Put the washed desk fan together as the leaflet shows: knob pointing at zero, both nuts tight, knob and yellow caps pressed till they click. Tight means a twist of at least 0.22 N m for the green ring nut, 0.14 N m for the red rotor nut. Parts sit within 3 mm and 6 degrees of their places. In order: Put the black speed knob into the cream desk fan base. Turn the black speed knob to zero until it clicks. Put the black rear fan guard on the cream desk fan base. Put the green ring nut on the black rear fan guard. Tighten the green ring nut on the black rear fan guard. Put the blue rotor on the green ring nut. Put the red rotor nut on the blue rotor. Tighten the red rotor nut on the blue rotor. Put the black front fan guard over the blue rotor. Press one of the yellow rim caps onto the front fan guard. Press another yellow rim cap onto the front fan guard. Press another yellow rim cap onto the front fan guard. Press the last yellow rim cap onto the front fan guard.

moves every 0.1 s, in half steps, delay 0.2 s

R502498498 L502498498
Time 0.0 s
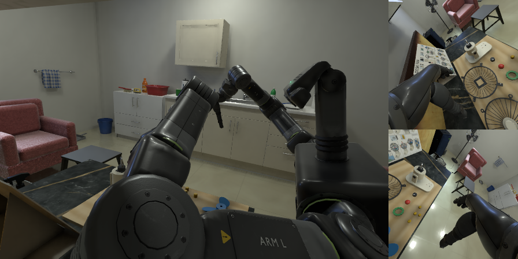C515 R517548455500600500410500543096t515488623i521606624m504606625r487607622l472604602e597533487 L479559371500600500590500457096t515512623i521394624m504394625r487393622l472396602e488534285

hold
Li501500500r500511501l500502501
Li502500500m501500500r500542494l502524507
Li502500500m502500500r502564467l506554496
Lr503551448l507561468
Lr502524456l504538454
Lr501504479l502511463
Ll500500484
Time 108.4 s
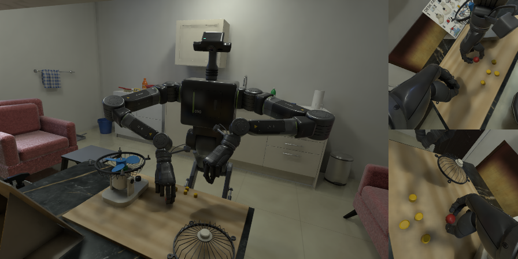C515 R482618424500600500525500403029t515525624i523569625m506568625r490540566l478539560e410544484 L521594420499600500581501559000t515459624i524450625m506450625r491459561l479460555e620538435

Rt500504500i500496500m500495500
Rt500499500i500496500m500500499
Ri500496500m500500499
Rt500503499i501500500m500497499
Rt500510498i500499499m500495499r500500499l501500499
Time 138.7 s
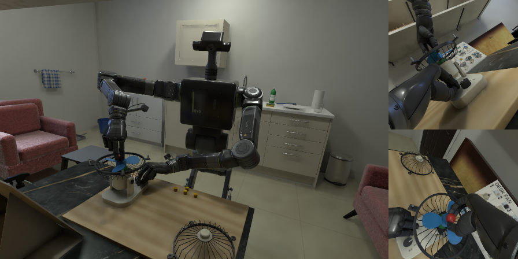C515 R434578428501600501510500400019t513530624i524564625m507564625r490542556l478541551e390515517 L448614442440567456554575540000t516453622i525450626m507450626r490458558l479460553e558574440

R502498496500610502500 Lt501496499m500505498r500500499l500499499
R502498496500616502500t505515496m499494498r500501500e549486399 Lt501495498i498506497m500506497r500500498
R502498496500618502500 Lt501494498r500499498l500499498
R500496498502618502500e560500406 Lt501496499i498505498m500505497
R500498498504618502500e565488416 Lt501497499
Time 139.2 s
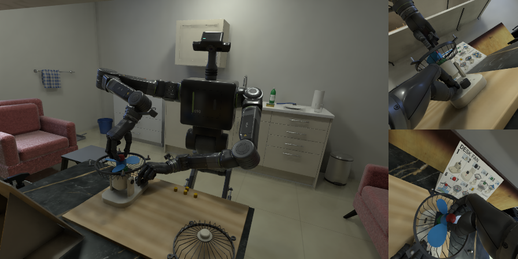C515 R435578427501600499429500430019t513530624i524563625m506564625r490543556l478542551e398512500 L448615442440567456554575539000t515452622i524450625m506450626r490458559l478459553e558575439

R500498498504618502500e573468423 Lt501498499i498504498e498494502
R500498498502618502500e574462435 Lt501499499i498504498m499504497l500500501
R500498500502618502500e569470445 Lt501496499m499505497
R500496500502616502500e559480456 Lt501493497i497506497m499506496l501500500
R500496500502586500500e540488471 Lr500500499l500500499
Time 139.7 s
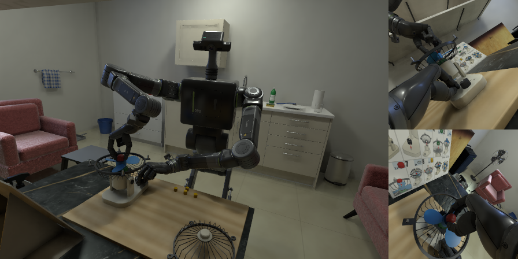C515 R435578427501600499403501525019t513530624i524563625m506564625r490543556l478542550e414507480 L448615442440567456554575539000t515452622i524451625m506450625r490457557l478458552e557574440

R500496500502542500500t506515496m500495498
hold
hold
Lr500499499
Rt503510498i499496499m500496499
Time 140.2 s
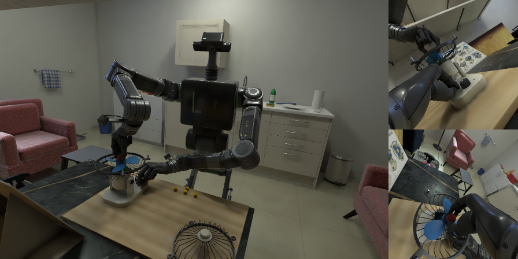C515 R435578427500600500433500574019t514530624i524564625m506564625r490543556l478542550e422504474 L448615442440567456554575540000t514452621i523451625m505450625r490457557l478459552e557575439

Rt501502500i500499500m500499500
R500496500500498500500t500499500i500501500m500501500 Ll501500499
Rt500499500i500501500m500502500
R500498502502494500500t500498500i500502500m500502500
R502498502502484500500t501498500i500503500m500502500
R502498502500464500500t501496500i500503500m500503500
R504496502500432500500m500502500e485476521
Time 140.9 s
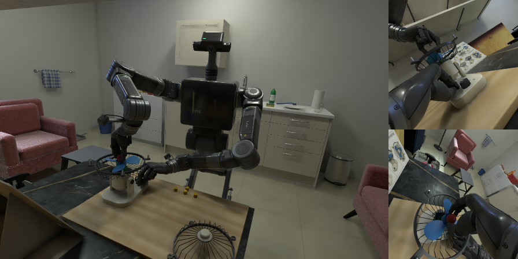C515 R434578427500600500431500573024t513528625i524565625m505567625r490543556l478542550e422504474 L448615442440567456554574540000t514452621i523451625m505450625r490457556l478459551e557575439

R504496502500406500500i500501500r500498503l500499504
R502496502500394500500i500501500r500499503l500499503e467470542
R502498502500390500500i500501500m501501500r500498506l501498506
R502498502500390500500r500499503l501499502
R504498504500392500500t501500500i500501500r500500502l501498503e436512568
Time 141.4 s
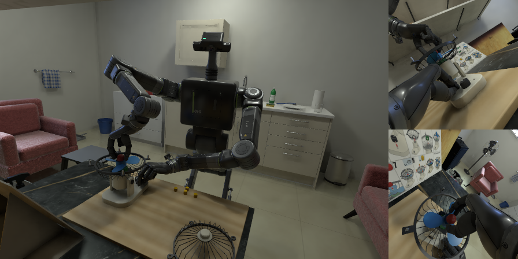C515 R434578427500600500402500519030t514524625i524569625m505569625r490542558l478541553e417499480 L448615442440567456554575540000t514452621i523451625m505450625r490457556l478459551e557575439

R502498502500392500500r500500502l501499503
R502500502500390500500
R502498502500390500500r500500502e434538595
R502498502500394500500r500500502
R500498500498402498500l500501501
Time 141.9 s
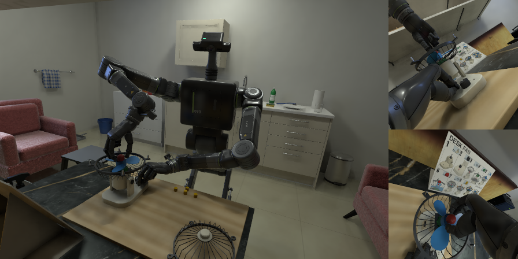C515 R435578427500600500429500429031t515524625i524570625m506570625r490541563l479538558e402500498 L448615442440567456554574540000t514452621i523451625m505450625r490457556l478459551e557575439

R500498500498410498500e476516558
R500498500500420498500r500499501
R500498500500426498500
R500496498500432498500
R500496498498432500500e489540509
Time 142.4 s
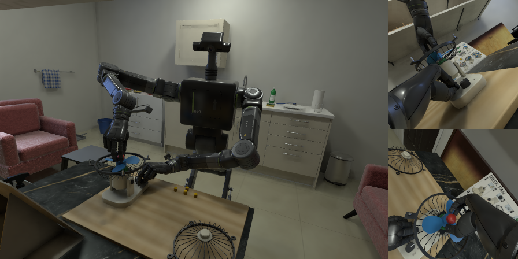C515 R435578427500600501506501400031t515524625i524570625m506570625r490541565l479539559e393507515 L448615442440567456554574540000t514452621i523451625m505450625r490457556l478459551e558575439

R500496498498428500500e488564499 Le496500502
R500500502500426500500e493572488
R500500502500420500500e502572470
R502498500500406500500
R502498500500394500500
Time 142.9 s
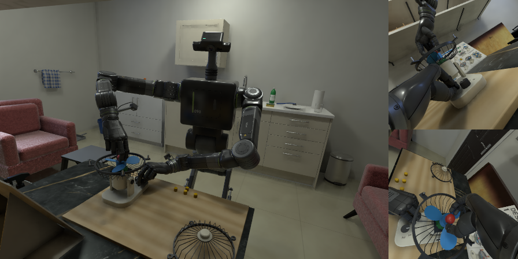C515 R434578427500600500563500422031t515524625i524570625m506570625r490540566l479539560e391517515 L448615442440567456554575540000t514452621i523451625m505450625r490457556l478459551e557575439

R504498500500388500500
R504498500500388500500
R504498500500388500500e554504406
R502498500500408500500e549490425
R502496500500448502500
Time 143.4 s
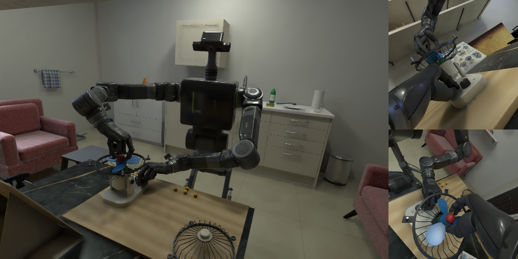C515 R434578427500600500600500501031t515524625i524570625m506570625r490540566l479539560e397527498 L448615442440567456554574540000t514452621i523451625m505450625r490457556l478459551e557574439

R500496502
hold
hold
R502498500500502502500t500503500i500498500m500498500
Rt500506500i500495500m500495500
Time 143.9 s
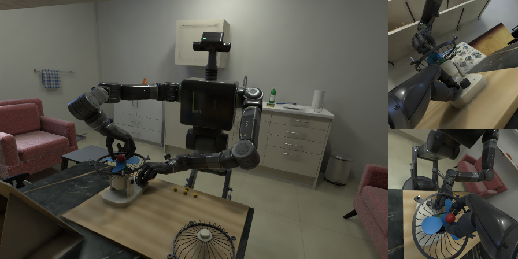C515 R434578427501600500591499542031t515524625i524570625m506570625r490540566l479539560e404526488 L448615442440567456554574540000t514452621i523451625m505450625r490457556l478459551e557575439

R502498500500504502500
R502498502500504500500t500505500i500495500m500495500
R502498502500504500500t500500499i499500500m500495500
Rt500503499i499499500m500499500
R502498500500504500500t501509497i499496499m500497498r500500499l500500499
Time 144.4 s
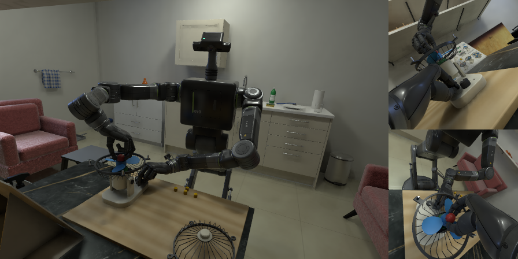C515 R434578427500600500592500540023t515528625i524566625m506565625r490540566l479539560e403526488 L448615442440567456554574540000t514452621i523451625m505450625r490457556l478459551e557575439

R502498500500510500500t501515496i500494498m500496497r500500497l500500497
R502498502500530500500t501511497m500496498l501500497
R502496502500556500500i499495499r500500497
R502496502500586500500r500500497l501501498e457492571
R502496502500604500500t503510498l500500498
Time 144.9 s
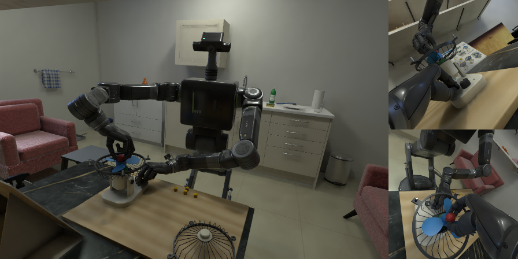C515 R434578427500600500595500531020t514530624i524565625m507564625r490540563l479539557e402526490 L448615442440567456554574540000t514452621i523451625m505450625r490457556l478459551e557575439

R502496502498614500500t503511498m499496499r500500497l500500498
R502496502498614500500t503513497i499494498m499495498r500501497l500500498e466476588
R504496502498600500500t503514496i499493498l500501498
R504498500500586500500m500495498r500501498l500501498e489470543
R504498500500578500500r500501498l500501498
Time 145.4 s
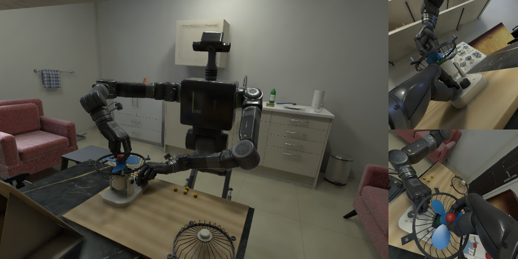C515 R434578427500600501584501446020t515530624i524565625m506564625r490540559l479540554e392523511 L448615442440567456554574540000t514452621i523451625m505450625r490457556l478459551e558575439

R504498500500576500500
R504498500500576500500e500476506
R504498500500576500500r499501499l500501499
R504498500500580502500e509482477
R504498498500586502500
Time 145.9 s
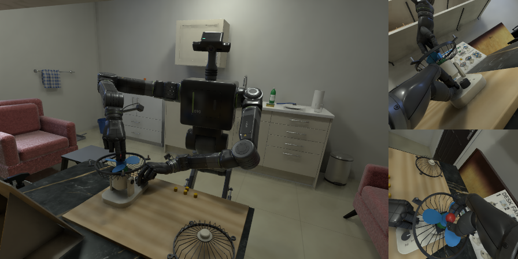C515 R434578427501600501529501404019t514530624i524565625m506563624r490542557l478541552e390516518 L448615442440567456554574540000t514452621i523451625m505450625r490457556l478459551e558574439

R502496498500594502500e520484445 Li498507497
R502498498500604502500
R502498498500614502500 Lt502494498i498509497m500508497
R502498498500616502500e552488400 Lt502500500i499506498m501505498r499501501l500500501
R500498498502618502500 Lt501501501i499505499m501505499r500501502l500501502
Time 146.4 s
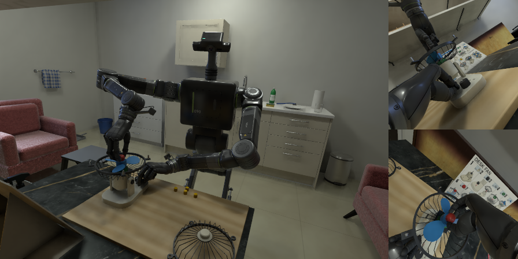C515 R435578427501600500453501412019t514530624i524565625m506564624r489542556l478542551e394513507 L448615442440567456554575540000t514452621i523451625m505450625r490457556l478459551e558574439

R500496498502620504500 Lr500501503l500501503
R500498498502618504500e567492417 Li498502499m500503498r500501503e498500500
R500498498502618502500e575460427 Lt500502501i498501499m500502498r500501503l501500502e496500500
R500496500502618502500e576452439 Lt500501501i498502499l501500502
R500496500502618502500e567470450 Lt501498499i498504498m499504497
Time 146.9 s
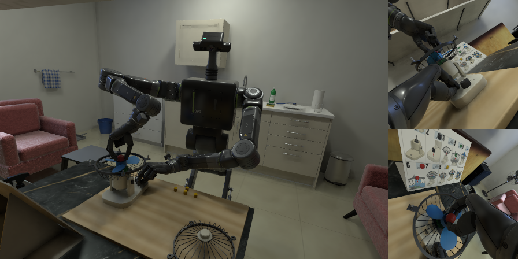C515 R435578427501600499400501494020t514529624i524564625m506563624r489542556l478542551e408512485 L448614442440567456554575540000t515453622i525451625m507450626r490458559l478460553e557574439

R500496500502604500500e554482460 Lt501496499i498505498m499505497r500500499l500500499
R500496500502564500500 Lt501496498i498506497m499506496r500499498e504502506
Rt505515496m500496499r500501500 Lt502493497i498507497m500507496r500499497l500499498
Lt502494497l500499498
Lr500499497l500499498
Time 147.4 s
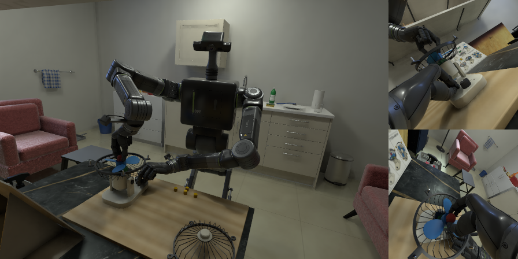C515 R435578427500600499432501573020t513530624i524564625m506564625r489542556l478542551e422504474 L448615442440567456554575540000t514452622i524450625m506450625r490458560l478460554e557574439

Rt505513496
Rt502506498i500497499m500498499 Lt502493498
R500496502502498500500t500499500i500501500m500501500 Ll500500499
Rt500499500
R500496502502496500500t500499500i500502500m500502500 Lt501495498i498505498m499506497
R500498500500488500500t500499500i500503500m500503500 Lt501497499i498504498m499505497l501500501
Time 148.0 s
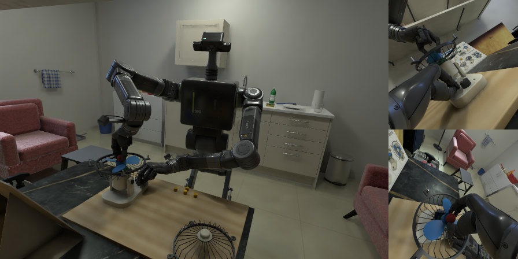C515 R435578427500600500432500574022t513528624i524565625m506565625r490543556l478542551e422504474 L448615442440567456554575540000t515452622i524451625m507450625r490457556l478458551e558575440

R500498502500478500500t501497500i500504500m500504500 Lr499500501
R502498502500450500500i500502500e495478512 Lt502495498i498505498m500506497
R502496502500418500500i500501500m500501500 Lt502494497i498506497m500507496
R502496502500396500500r500498502l500499502 Lr500500499
R502496502500390500500i500501500m500501500r500498504l500499503 Ll500500499
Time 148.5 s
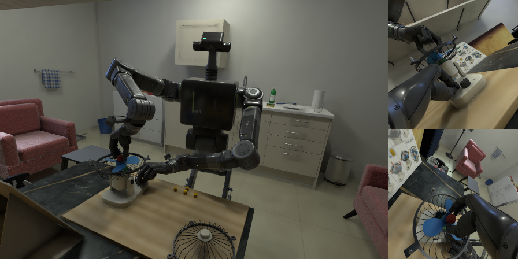C515 R434578427500600500416500554030t514524624i524569625m506569625r490543556l478542551e421502475 L448615442440567456554575540000t515452622i524451625m506449625r490457557l478458552e558575440

R502498502500390500500r500498507l501498506e454480555
R502496502500390500500t501500500l501499503e438504566
R504496500500388500500r500500503l501498504
R502498500500388500500r500500502l501499503
R502498502498388500500r500500502e430538595
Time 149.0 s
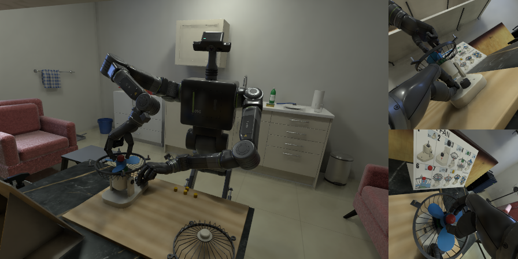C515 R435578427500600500408500461031t514524624i524570625m506570625r490540563l478540556e410498488 L448615442440567456554575540000t515452621i524451625m507450625r490457556l478458551e558575440

R502498502498392498500r500500502
R500498502500398498500r500500502l500500501
R500496500500406500500e472512564
R500498500500414498500
R500498500500424498500
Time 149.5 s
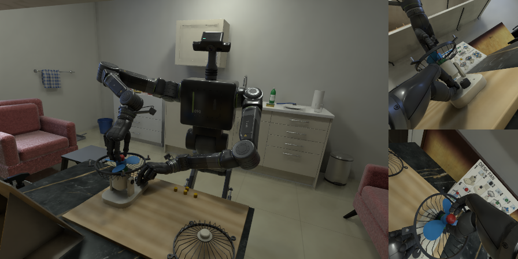C515 R435578427500600501479501402031t515524624i524570625m506570625r490540566l479539559e395506509 L448615442440567456554574540000t515452621i524451625m507450625r490457556l478458551e558575440

R498496498498430498500
R500496498498432498500e489538511
R500496498498430498500e486562503
R500498500500428500500e491572493
R500498500500426500500e499566480
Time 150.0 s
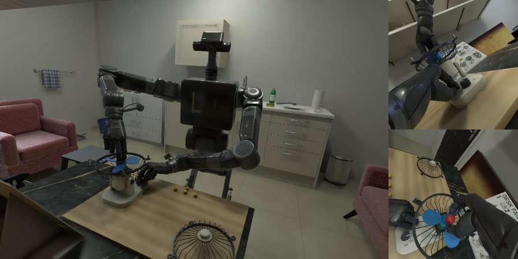C515 R435578427500600500543500410031t515524624i524570625m506570625r490540566l479539559e392509516 L448615442440567456554575540000t515452621i524451625m507450625r490457556l478458551e558575440

R502498500500414500500e509556457
R502498502500398500500
R504502502500390500500
R504498500500388500500
R504498500500388500500
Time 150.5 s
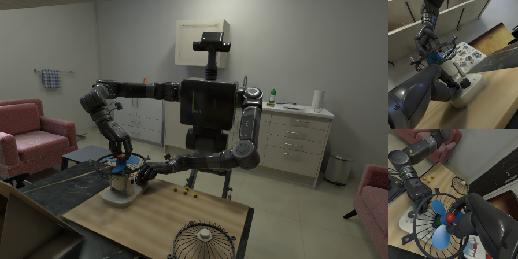C515 R434578427500600501594500465031t515524624i524570625m506570625r490540566l479539559e392524508 L448615442440567456554575540000t515452621i524451625m507450625r490457556l478458551e558575440

R502498500500390500500e558492408
R502498500500422502500
hold
R500496502500492504500
hold
